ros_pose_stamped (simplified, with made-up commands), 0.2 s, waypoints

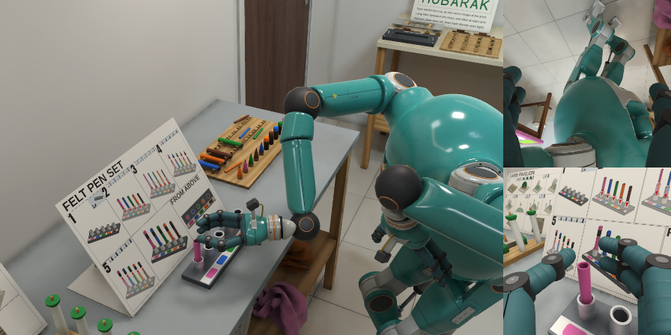R 643 111 126, 100 -4 -2, -4 -100 0, 23, tips 0 -21 145, 12 20 147, -12 20 146. L 248 320 210, -34 -24 -91, 60 -80 -1, 126, tips 0 75 145, 12 -74 147, -12 -74 147. Base. Camera 628 976 888, -9 -82 -56, -99 11 0
right_pose: {position: {x: 0.6427, y: 0.1110, z: 0.1261}, orientation: {x: 0.716, y: -0.014, z: 0.698, w: 0.016}}
right_gripper: {position: 0.0232}
right_thumb: {thumb_x: 0.0000, thumb_y: -0.0207, thumb_z: 0.1454}
right_index: {index_x: 0.0115, index_y: 0.0195, index_z: 0.1465}
right_middle: {middle_x: -0.0115, middle_y: 0.0197, middle_z: 0.1464}
left_pose: {position: {x: 0.2480, y: 0.3202, z: 0.2103}, orientation: {x: 0.927, y: 0.309, z: -0.203, w: 0.062}}
left_gripper: {position: 0.1261}
left_thumb: {thumb_x: 0.0000, thumb_y: 0.0751, thumb_z: 0.1454}
left_index: {index_x: 0.0115, index_y: -0.0741, index_z: 0.1465}
left_middle: {middle_x: -0.0115, middle_y: -0.0741, middle_z: 0.1465}
base: {forward: 0.0000, left: 0.0000, turn_left: 0.000}

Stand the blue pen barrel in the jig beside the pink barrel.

right_pose: {position: {x: 0.6354, y: 0.0822, z: 0.1710}, orientation: {x: 0.751, y: -0.027, z: 0.659, w: 0.034}}
right_gripper: {position: 0.0231}
right_thumb: {thumb_x: 0.0000, thumb_y: -0.0208, thumb_z: 0.1453}
right_index: {index_x: 0.0115, index_y: 0.0190, index_z: 0.1465}
right_middle: {middle_x: -0.0115, middle_y: 0.0198, middle_z: 0.1464}
base: {forward: -0.0002, left: 0.0000, turn_left: 0.000}
